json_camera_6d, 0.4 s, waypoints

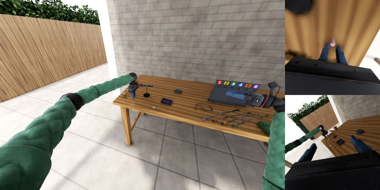R 516 -15 560, -68 -33 66, 72 -12 68, 110. L -93 12 990, 0 84 54, -45 48 -75, 24. Camera 565, 0 -84 -54
{"right": {"position": [0.516, -0.015, 0.560], "rotation": [0.149, -0.936, -0.320, 0.722, -0.118, 0.682], "gripper": 0.110}, "left": {"position": [-0.093, 0.012, 0.990], "rotation": [0.894, 0.241, -0.379, -0.449, 0.479, -0.754], "gripper": 0.024}}

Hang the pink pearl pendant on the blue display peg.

{"right": {"position": [0.516, -0.015, 0.561], "rotation": [0.148, -0.936, -0.321, 0.722, -0.119, 0.681], "gripper": 0.110}, "left": {"position": [-0.093, 0.022, 0.997], "rotation": [0.893, 0.242, -0.380, -0.451, 0.480, -0.753], "gripper": 0.024}}
